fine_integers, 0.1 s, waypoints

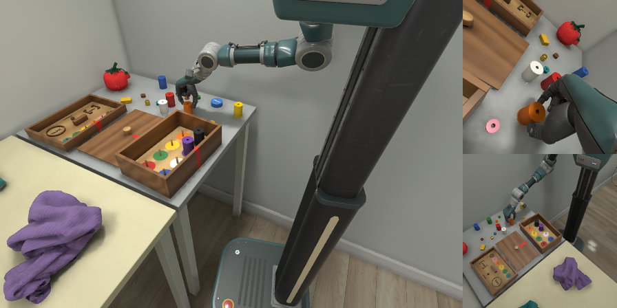R 392 -376 54, -1 0 -100, 95 -30 -1, 23, tips 15 21 125, 15 73 126, 6 44 74, -10 40 66, -22 39 59. Base. Camera 86 416 550, 12 -73 -67, -98 -18 3
39177,-37639,5398,-25258,-18590,144,2273,1483,2055,12468,1460,7259,12576,646,4397,7363,-986,4024,6595,-2155,3912,5945,0,0,0

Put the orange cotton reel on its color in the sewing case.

39154,-37666,4889,-25264,-18589,148,1811,1475,2284,12465,1457,6734,12573,641,4414,7333,-987,4024,6578,-2135,3914,5918,16,-9,2
